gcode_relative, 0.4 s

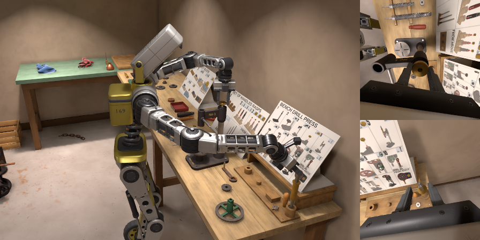R 638 -508 256, 69 15 -71, 21 -98 1, 40. L 459 -6 350, 0 0 -100, 99 -11 0, 39. Base. Camera 14 -1520 1005, 13 89 -44, 99 -14 1

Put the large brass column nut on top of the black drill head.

T2 G91 G1 X-0.4 Y-0.6 Z-6.5 A0.0 B0.0 C0.0 S28.7
